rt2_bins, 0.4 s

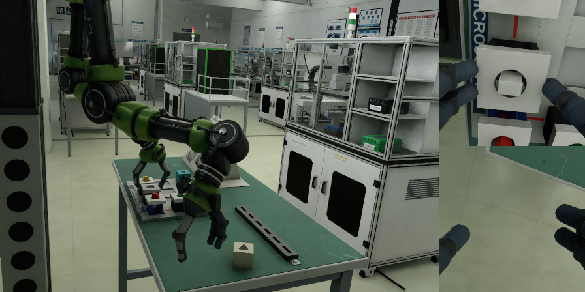R 267 -549 128, 0 0 -100, 91 42 0, 76, tips 0 -47 145, 12 46 147, -12 46 147. L 277 -1 66, -3 1 -100, 100 1 -3, 55, tips 0 35 145, 12 -37 147, -12 -37 147. Base. Camera 16 -1213 530, 38 89 -24, 93 -37 7

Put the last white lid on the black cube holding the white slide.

0 128 128 128 128 128 128 101 128 128 128 128 128 128 128 128 128 128 128 127 128 128 128 140 128 137 129 128 119 129 128 120 129 128 128 128
